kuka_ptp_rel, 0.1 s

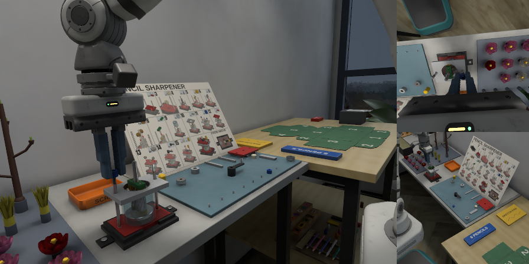R joints -28 22 102 0 56 39, 513 244 121, 0 0 -100, 18 98 0, 12. Torso joints 390. Camera 184 458 245, 57 -80 -19, -82 -58 -5

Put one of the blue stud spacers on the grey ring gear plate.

PTP_REL {A1 0.00, A2 0.17, A3 0.26, A4 0.00, A5 -0.44, A6 0.00}
GRIP(0.0)
